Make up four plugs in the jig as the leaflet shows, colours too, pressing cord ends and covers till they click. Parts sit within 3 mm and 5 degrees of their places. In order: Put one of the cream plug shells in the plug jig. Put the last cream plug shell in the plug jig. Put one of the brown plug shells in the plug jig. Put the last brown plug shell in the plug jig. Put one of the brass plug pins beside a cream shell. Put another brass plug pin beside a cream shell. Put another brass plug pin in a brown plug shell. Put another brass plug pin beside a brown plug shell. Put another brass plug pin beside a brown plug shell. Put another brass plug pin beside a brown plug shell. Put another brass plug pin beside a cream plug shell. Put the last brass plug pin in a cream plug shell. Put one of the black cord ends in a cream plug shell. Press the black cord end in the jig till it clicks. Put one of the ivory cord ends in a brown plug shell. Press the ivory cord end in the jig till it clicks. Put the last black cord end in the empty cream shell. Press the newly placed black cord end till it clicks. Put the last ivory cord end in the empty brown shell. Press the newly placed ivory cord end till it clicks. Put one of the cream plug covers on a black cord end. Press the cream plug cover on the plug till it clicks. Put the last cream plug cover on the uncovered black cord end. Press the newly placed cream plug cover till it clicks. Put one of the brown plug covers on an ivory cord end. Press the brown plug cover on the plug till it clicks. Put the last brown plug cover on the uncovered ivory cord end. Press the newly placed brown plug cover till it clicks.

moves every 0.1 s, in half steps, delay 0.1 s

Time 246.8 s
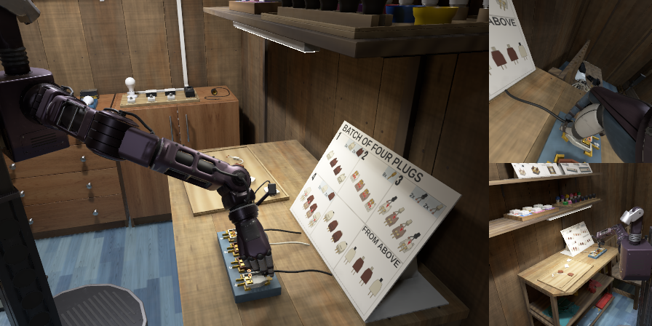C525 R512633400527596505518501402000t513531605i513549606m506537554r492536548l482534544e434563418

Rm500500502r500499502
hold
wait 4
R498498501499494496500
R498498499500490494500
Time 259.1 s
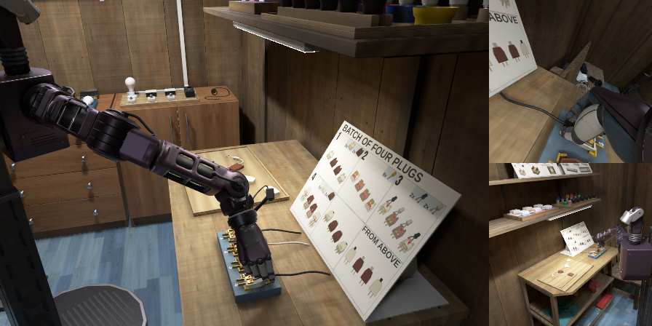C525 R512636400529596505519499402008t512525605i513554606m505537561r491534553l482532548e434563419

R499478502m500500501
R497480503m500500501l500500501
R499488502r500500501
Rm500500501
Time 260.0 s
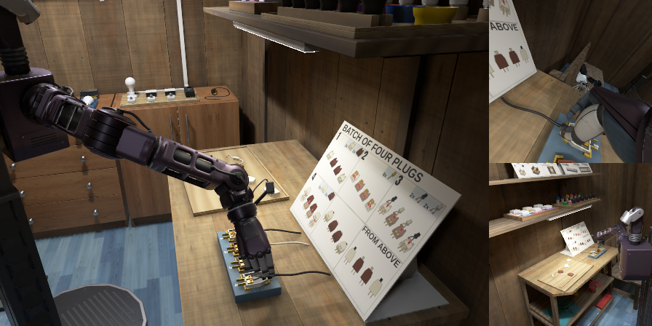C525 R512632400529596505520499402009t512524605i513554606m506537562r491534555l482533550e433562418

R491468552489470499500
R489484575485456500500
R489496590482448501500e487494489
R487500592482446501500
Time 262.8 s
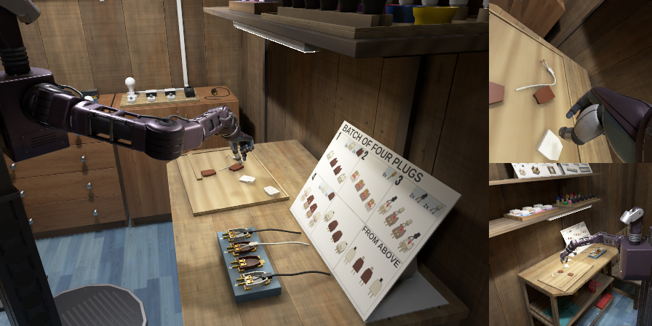C525 R495627532517598491543500590009t512524605i513555606m506537562r491534555l482533550e451577450

R480500629e512514615
R483502614
R487514592
R490530565
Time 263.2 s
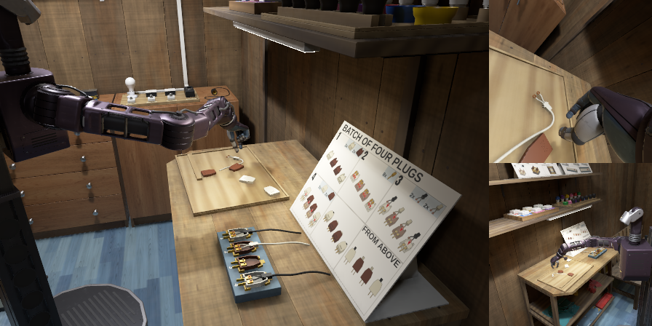C525 R492628557517598491543501590009t512524605i513555606m506537562r491534555l482533550e454581474

R493538535
R497536511
R498522501
hold
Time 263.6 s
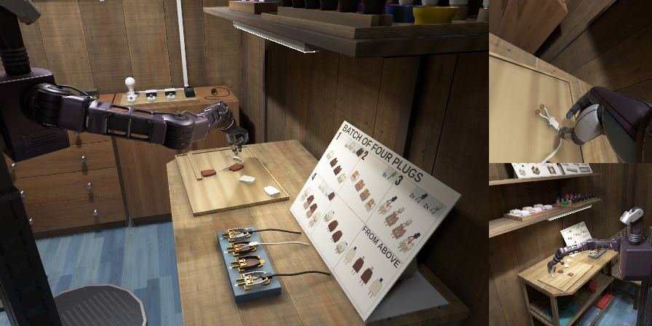C525 R491635564518598491543500590009t512524605i513555606m506537562r491534555l482533550e452585484

hold
hold
hold
hold
R498498499
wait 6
R496506499
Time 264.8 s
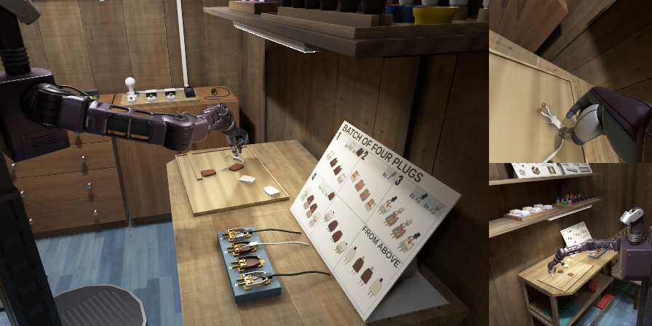C525 R491636564518598491543500590009t512524605i513555606m506537562r491534555l482533550e452585483

R495514497
R495520497
R498520499
R498516499
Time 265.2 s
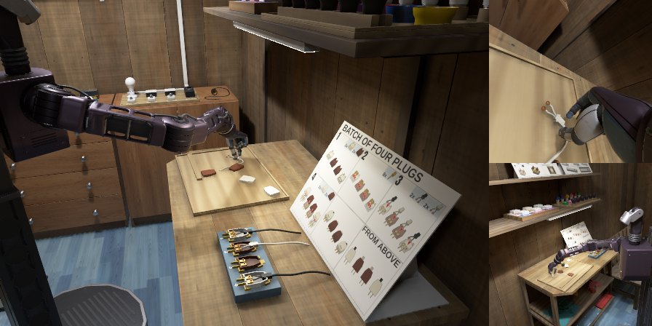C525 R491639563518598491543500590009t512524605i513555606m506537562r491534555l482533550e452587483

R498510501
R498504501
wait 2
Rt501506500i501493500
hold
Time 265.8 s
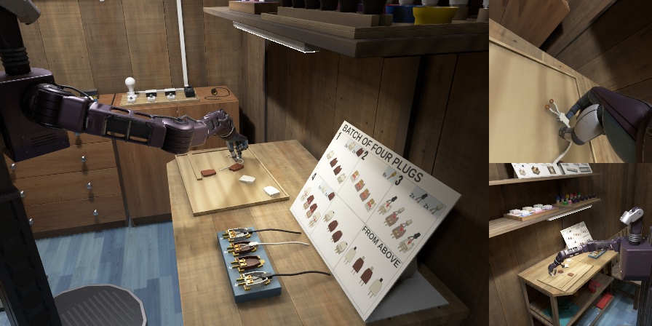C525 R491641563518598491543500590009t512524605i513554606m506537562r491534555l482533550e451588483

Rt500506500i501492500
Rt500505500i501492499
Rt500502499i501495498
Rt501506498i502491497m500500499r500500499l501500499
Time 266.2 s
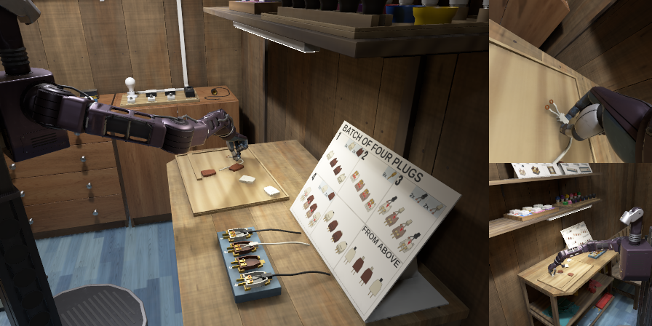C525 R491641563518598492543500590001t512529605i513549607m506537562r491534555l482533550e451588483

Rt501510496i502489495m500500497r500500497l501500498
Ri501490497
R498498499t501510497m500500497l500500498
R498492499t501507498i501493498m500500497r500500498l500500498
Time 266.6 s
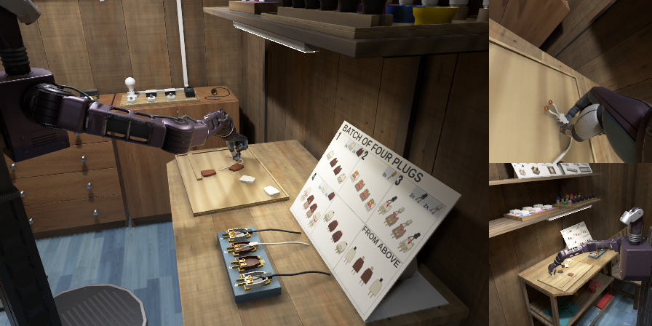C525 R491641563518598491543500590000t513529604i514547606m506537560r492534553l482533549e451588483

R498480501t501505499i501494498r500500498l500500498
R498468501m500500498
R496468501r500501499l500501499
Ri501495498
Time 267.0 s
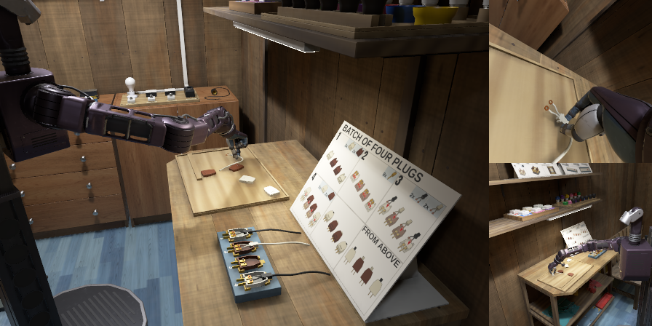C525 R491637563518598491543500590001t513529605i513547606m506537557r492534551l482533546e452586483

R498494501
hold
hold
R498476499500498500500
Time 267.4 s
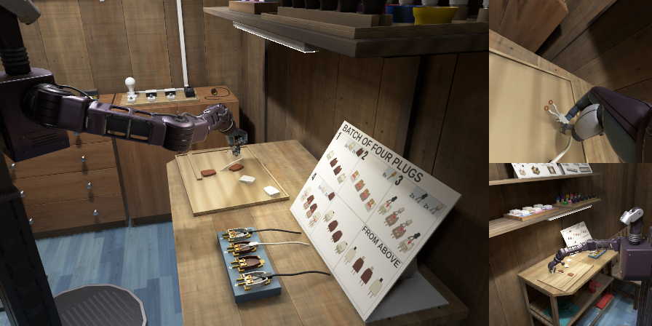C525 R491636563518598491543500590001t513529605i514548606m506537557r492534551l482534546e452586483

R498454492500496500500
R499436465500490500500
R502434435500482500500
R504450406501472502500
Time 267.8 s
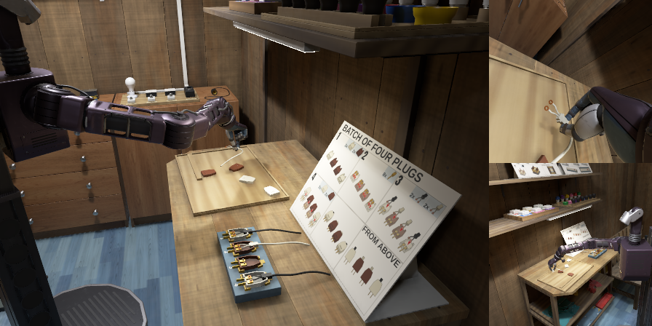C525 R491628561518598492540500592001t513529605i514548606m506537557r492534551l482534546e453582479

R503472385501464502500t501507498i501494498e497474387
R504488375501462502500t501508498i501493498e488474383
R504496373501462502500t501509497i501492498m500500499r500501499l500500499
R503500371501460502500t501510497i501491497m500500498r500501498
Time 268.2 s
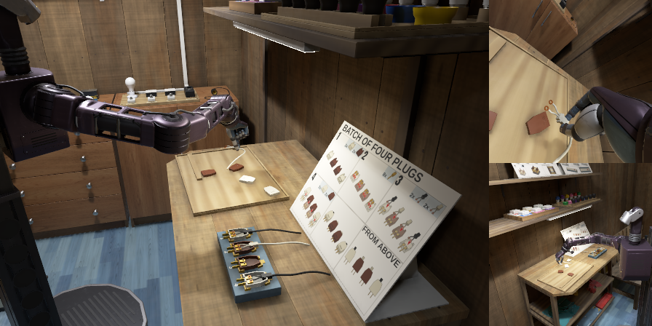C525 R492621539519598497519500598001t513529605i514548606m506537556r492534551l482534546e453577457

R504500373500460500500i501489497l500500498
R506498381500464500500i502489496m500501498r500501498
R504500389500466500500l500501498
R503500402500470500500m500501498r500501498
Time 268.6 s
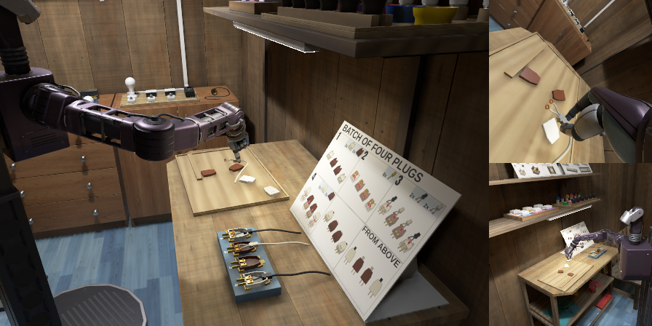C525 R493621514519598502492499600000t513530604i513548606m506537554r492536549l482534544e448573439

R502500421500476500500
R502498452500484500500
Rt501508497i501492497
Rt501505498i500494498m500499501r500499501l501500501
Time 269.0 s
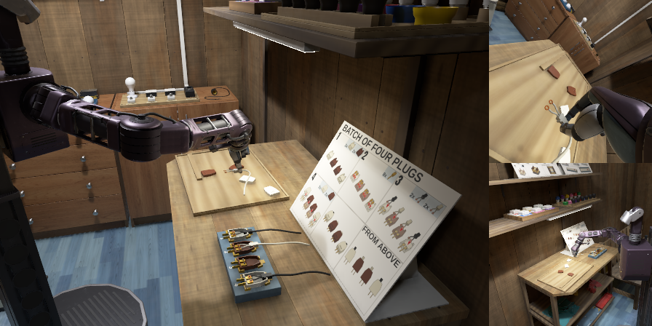C525 R494621497519598506474499597001t513530605i514547606m506538553r492536547l481535543e444570431

R499500502i500495499m500499503r500499502l501499502
Rr500499503
Ri501494498m500500503l500499502
hold
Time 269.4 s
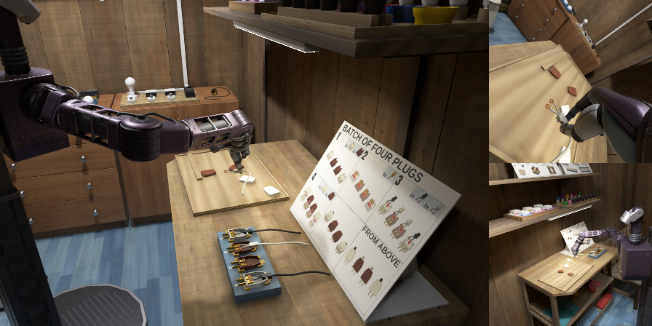C525 R494621497519598506474499597001t513529604i513548606m506537555r492535549l482534544e444570431

R498500501
hold
R498500501
hold
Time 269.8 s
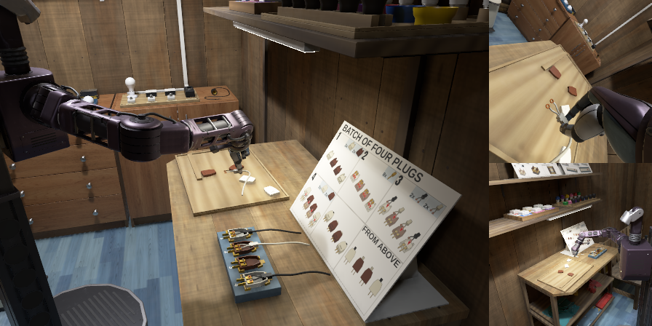C525 R494621497519598506474499597001t513529604i513548606m506537557r492535550l482534545e444570431

hold
B499497497
B498488490
B495476480
R503502495500500500500 B492464470
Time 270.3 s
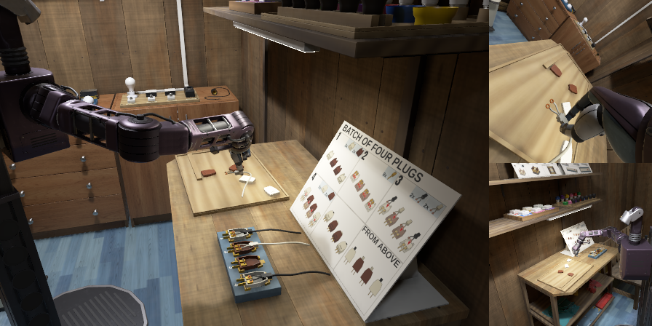C525 R497621489519598505477499597001t513529604i513548606m506537557r492535550l482534545e445570424

B490456463
B489452460
B489452460
B490456463
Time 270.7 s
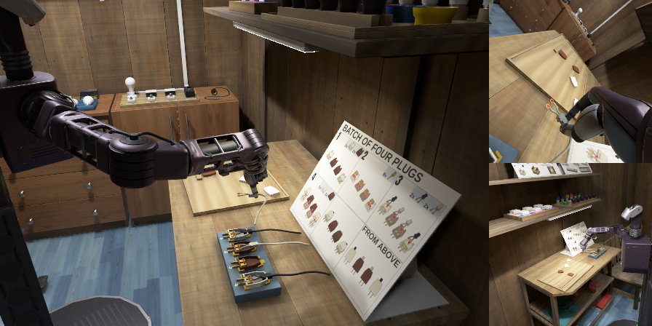C525 R507621457519598503487499599001t513529604i513548606m506537557r492535550l482534545e448570403

B492463469
B494473477
B497486487
hold
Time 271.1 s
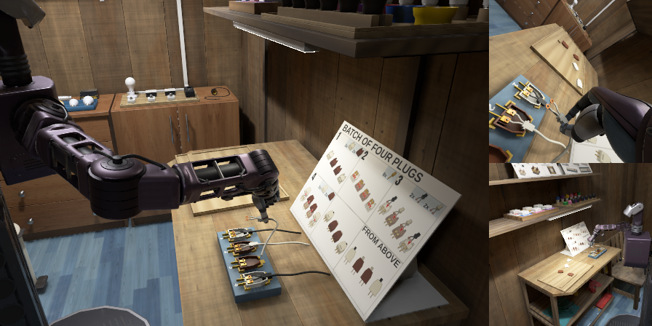C525 R512621431520598502495499600001t513529604i513548606m506537557r492535550l482534545e448570379

hold
hold
hold
hold
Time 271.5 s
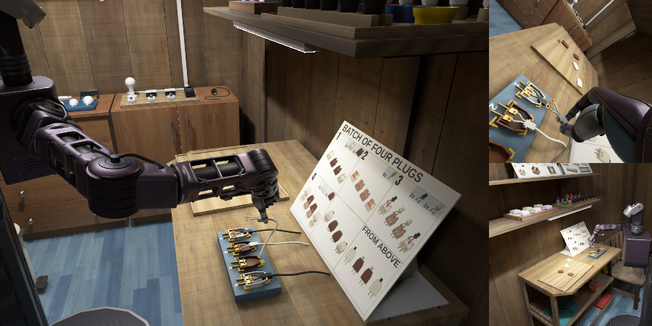C525 R511621431520598501495499600001t513529604i513548606m506537557r492535550l482534545e448570377

hold
R497498503
hold
hold
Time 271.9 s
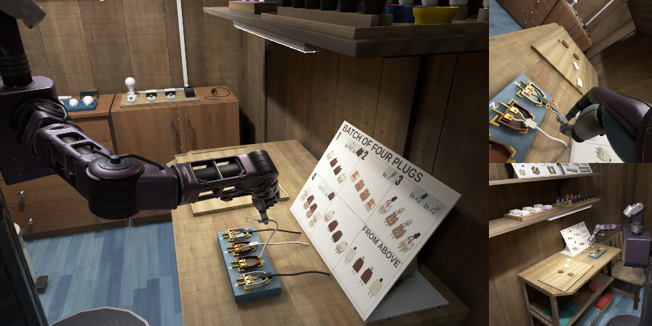C525 R511621431520598502495499600001t513529604i513548606m506537557r492535550l482534545e448570377

R497500497
R494500479500494500500
R491500457499486498500
R488510437499480498500
R487524427499478498500
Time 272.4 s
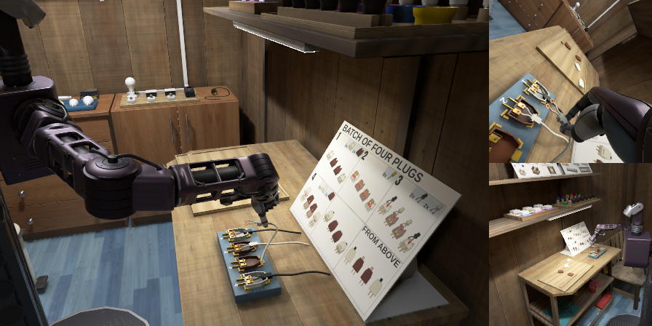C525 R510621425520598503489499599001t513529604i513548606m506537557r492535550l482534545e446568375

R489540441499484498500
R493548465499490498500
R496544486
R498534499498498501500
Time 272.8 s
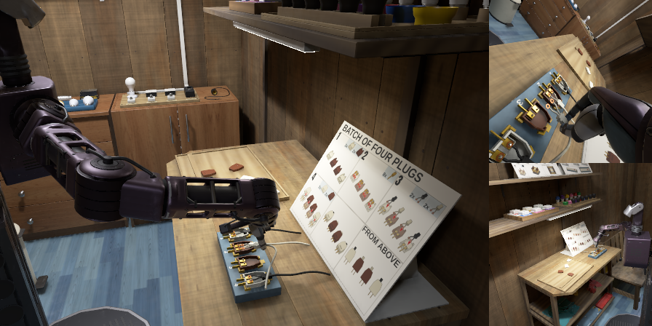C525 R509630414521598505479499598001t513529604i513548606m506537557r492535550l482534545e445570375

R499518502
R499506502
hold
hold
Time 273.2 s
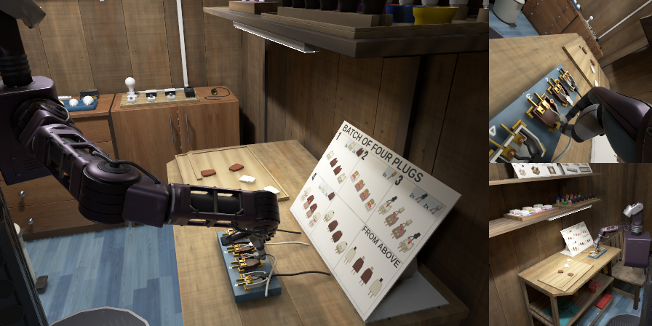C525 R509633414521598505478500598001t513529604i513548606m506537557r492535550l482534545e446571376

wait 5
R499498502
hold
hold
R500496500502498501500t499505499r500499501
R500494500506494500500
R500494500508490500500
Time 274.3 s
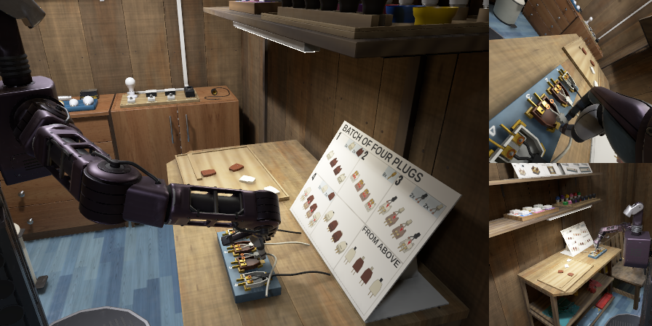C525 R509633414520598506477499597001t513529604i513548606m506537557r492535551l482534545e446571376

R500496500506490500500
R500500500504494501500
R501504502t501506498
hold
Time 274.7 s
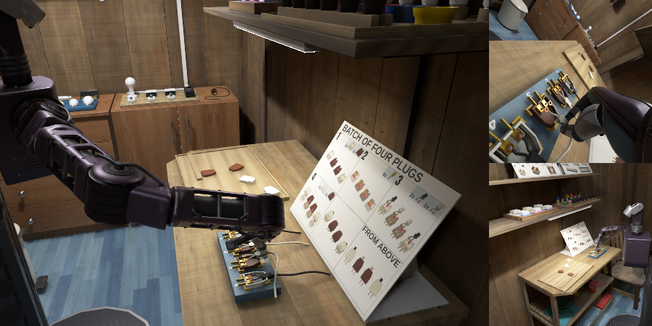C525 R509633414519597511472494596001t512529604i513548606m506537557r492534551l482534545e447573377

hold
hold
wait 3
R498498501498504501500
R498496501499510502500
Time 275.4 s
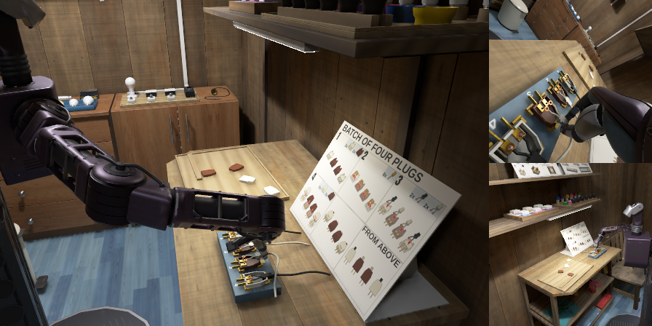C525 R509633414519597511472494596001t512529604i513548606m506537557r492534551l482534545e448573377

R496496501499512502500
R497496503500512500500
R497500503500508500500
R498504501t502506499
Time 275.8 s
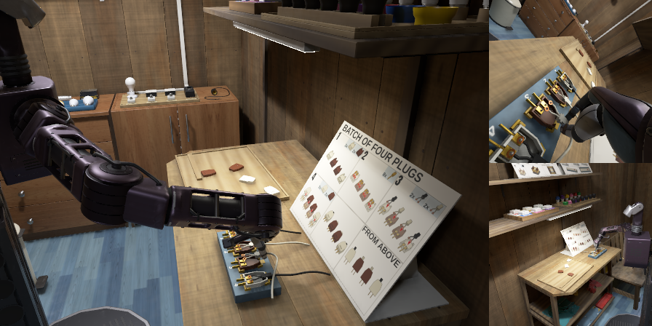C525 R509633414519598509479495598001t512529604i513548606m506537557r492534551l482534545e446571376

hold
hold
hold
hold
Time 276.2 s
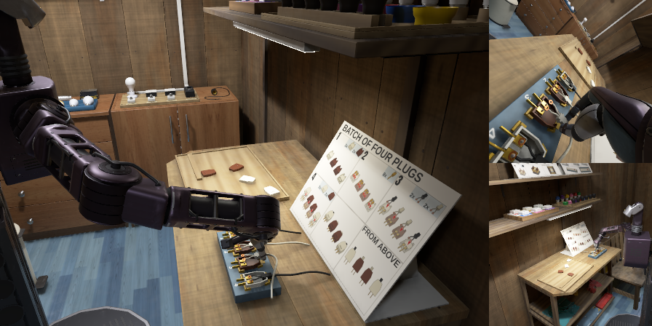C525 R509633414519598509481495598001t513529605i513548606m506537557r492534551l482534545e446571376

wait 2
R499500502496494499500
R499500504491490498500
R501502504
R501504502496498501500
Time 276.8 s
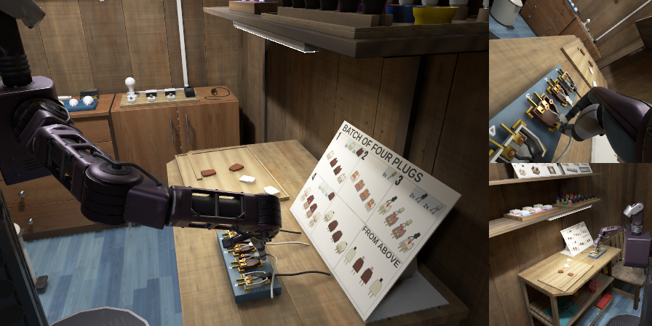C525 R509634414519598507477498597001t513529605i513548606m506537557r492534551l482534545e447572376

R498504501
R498504501
hold
R499502502
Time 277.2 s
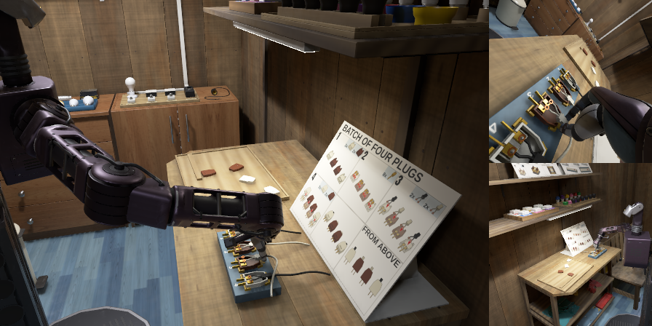C525 R509635414519598505476499597001t513529605i513548606m506537557r492534551l482534545e447572377

hold
hold
hold
R498498501501498498500
R496500501501496498500
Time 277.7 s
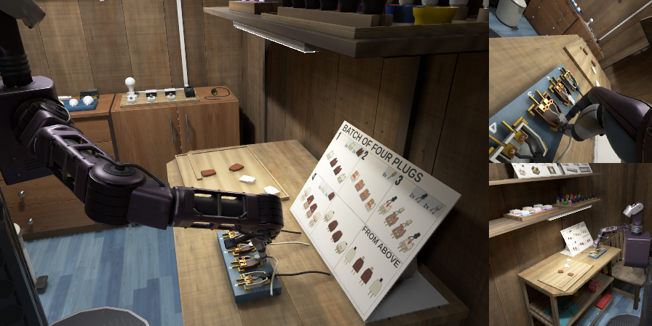C525 R509635414519598506476499597001t513529605i513548606m506537557r492534551l482534545e447572377

R496502501
R499504502
hold
R498502501
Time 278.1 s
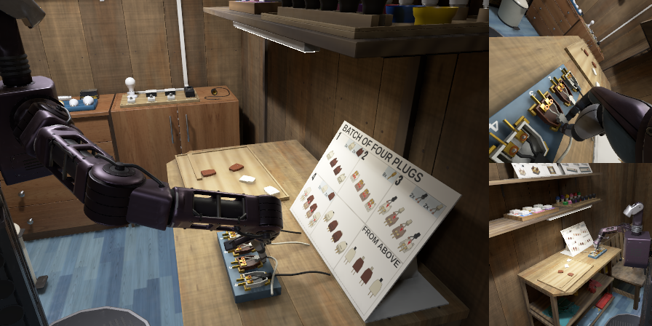C525 R509636414520598506475499597001t513529605i513548606m506537557r492534551l482534545e447573377

R498502501
hold
hold
hold
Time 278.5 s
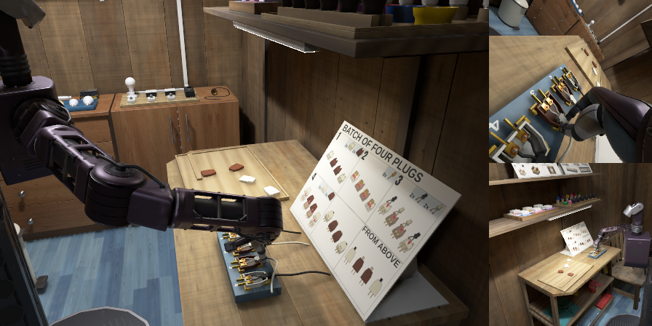C525 R509636414520598507475499597001t513529605i513548606m506537557r492534551l482534545e447573377

Rt500503499i500497499
Rt500501500i500499500
Rt500498500i500502500
Rt500496500i499504500
Rt500494499i499507499m500500501r500500501l500500501
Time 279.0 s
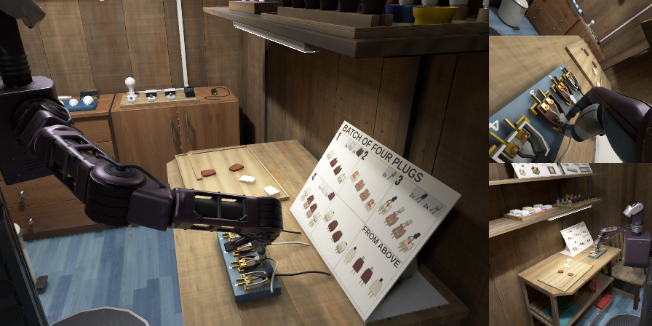C525 R509636414520598506475499597003t513527605i513549606m506537557r492534551l482534545e447573377

Rt500496500m500499503r500500502
Rt500499500i500503500m500499503r500500503l500500502
Rt500501500m500499503r500499502l500500502
R499496502i500499500r500500502
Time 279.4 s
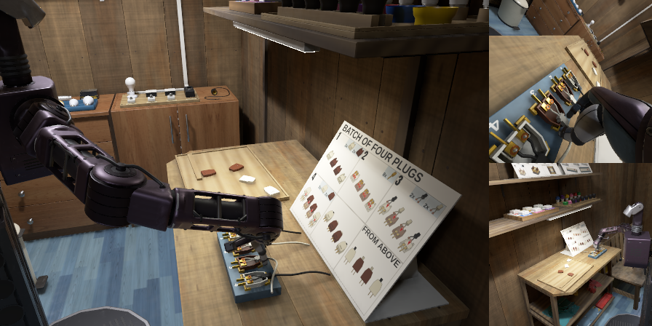C525 R509636414520598506475499597010t513523605i513555606m506536560r492534553l482534547e447573377

R499492502m499500502r500500502l501499502
R498488501l501499502
R498486501
R498486501l500500501
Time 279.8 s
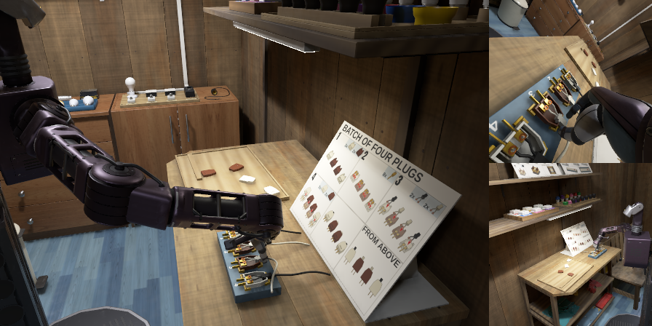C525 R509635414520598506475499597008t513524604i513554605m505536562r492534555l482533549e447572377

R499492502
hold
hold
hold
R494498493496500499500
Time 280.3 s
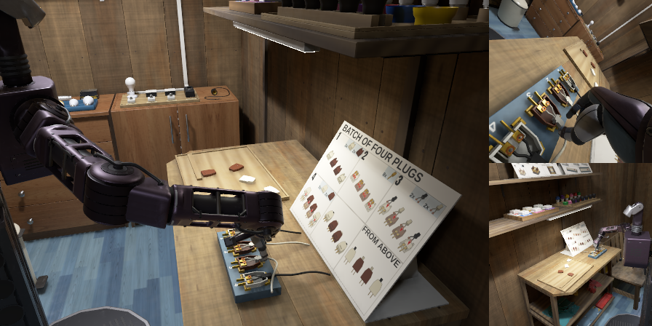C525 R509633414520598506475499597008t513524604i513554605m505536562r492534556l482533550e447572377

R490498484493500498500
R487498481491500498500
R489498482491500498500
R493504489
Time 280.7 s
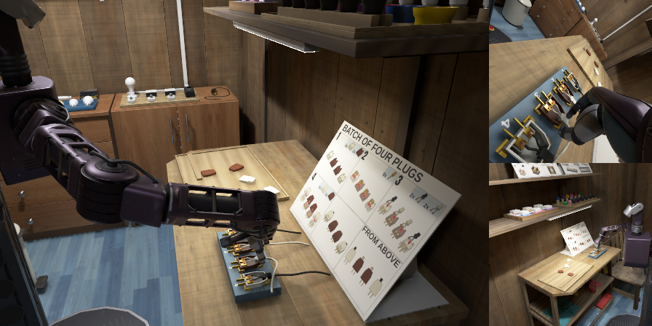C525 R507633411521598502475504597008t513524604i513554605m505536562r492534556l482533550e445570375

R497508497
R498512501
R498514501
R500518500
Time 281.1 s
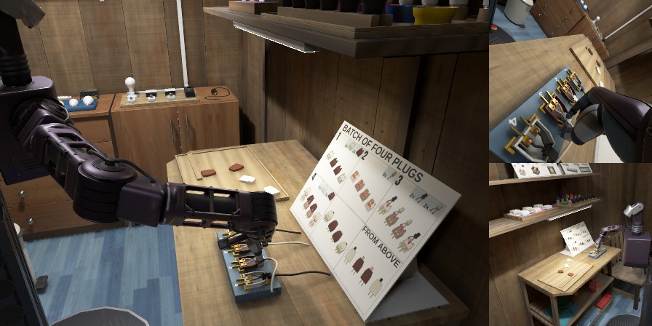C525 R507634410522598501475505597008t513524604i513553605m505536562r492534556l482533550e445570374

R500522500
Ri500502501
hold
R499510498
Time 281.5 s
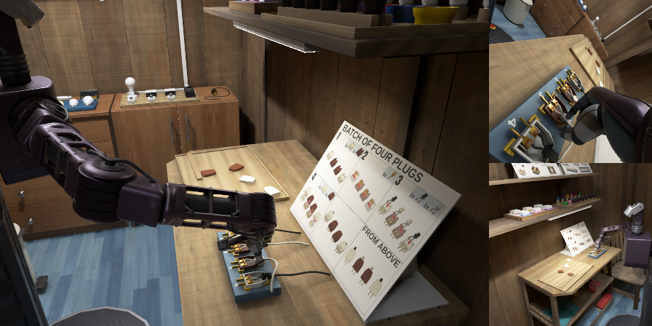C525 R507634410522598502475504597007t513524604i513551604m505536562r492534556l482533550e445570375

R499500498i500504502
R500494500i500504502
R499488502
R499488504i499503500
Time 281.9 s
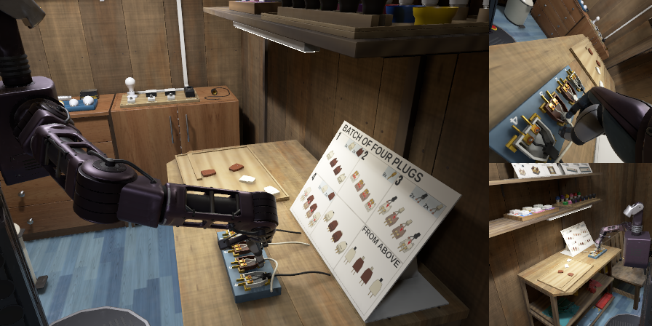C525 R507634409521598501475505597009t513524604i513555606m505536562r492534556l482533550e445570374

R499492502i500499499
hold
hold
hold
R507500519507500502500
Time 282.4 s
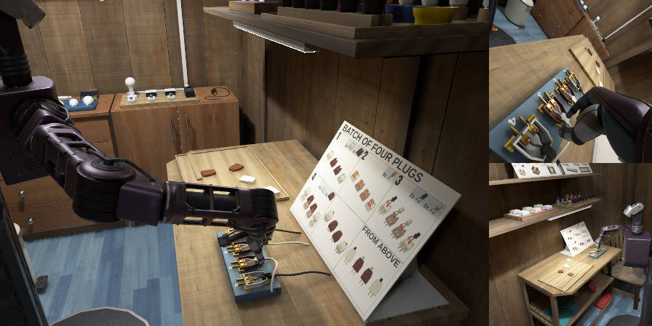C525 R507632409521598500475505597008t513524604i513554605m505536562r492534556l482533550e445569374

R513504532513500503500
R511512526
R503516512
R499516502500500500500
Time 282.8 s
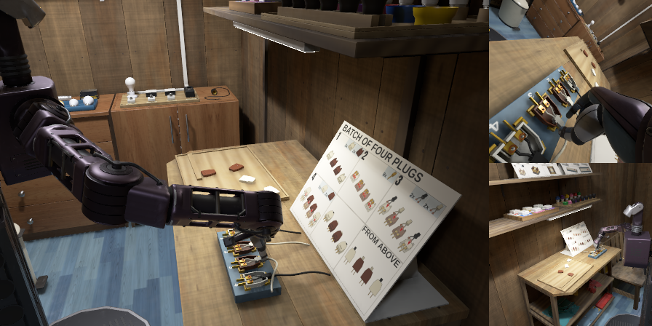C525 R509634414520598506475499597008t513524604i513554605m505536562r492534556l482533550e447572377

R498512501
R499506502
hold
hold
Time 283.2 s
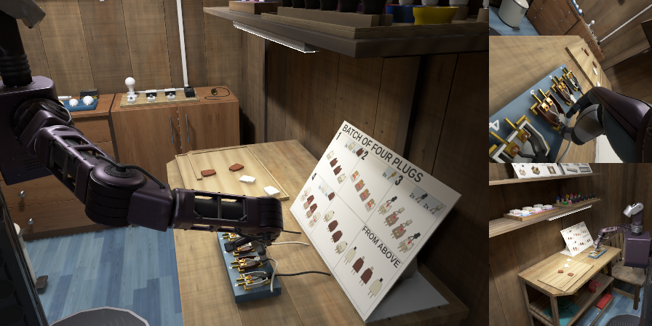C525 R509636414520598506475499597008t513524604i513554605m505536562r492534556l482533550e447573377

hold
Rt500504500i500495500
hold
Rt500504500i500494500
Rt500504500i501494500
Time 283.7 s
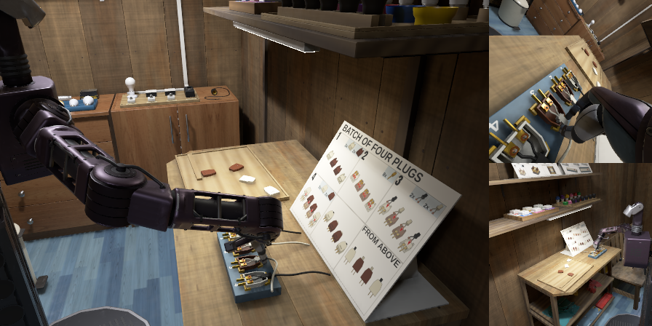C525 R509636414520598506475499597004t513527604i513551606m505536562r492534556l482533550e447573377

Rt500499500i501494500
Rt500501500
R498500501t501506498i501494497r500500499l500500499
Rt501510497i501493497m501500497r500500497l500500498
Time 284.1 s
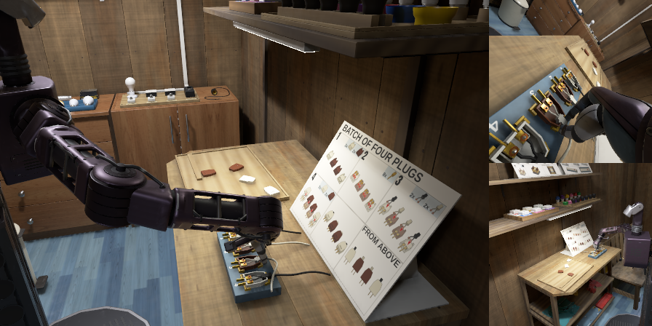C525 R509636414520598506475499597002t513527605i514547606m505536562r492534556l482533550e447573377

hold
R499498498i501493498l501500498
Rt501506499i501494498m500500497r500500498l501500498
R498496501r500500498
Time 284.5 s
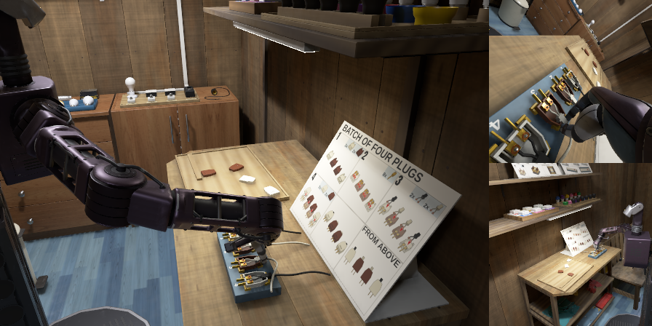C525 R509636414520598506475499597000t513529604i514547606m506536559r492534553l482533548e447573377

R499496502t500505499l500501499
R499494502r500501499
hold
hold
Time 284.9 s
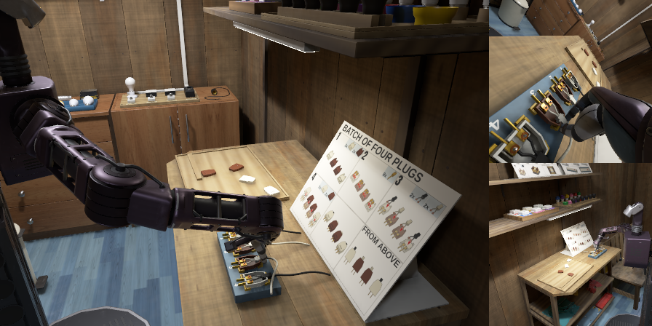C525 R509636414520598506475499597001t513529605i514547606m506536557r492534551l482534546e447573377

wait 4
R497502503
hold
R499504502
hold
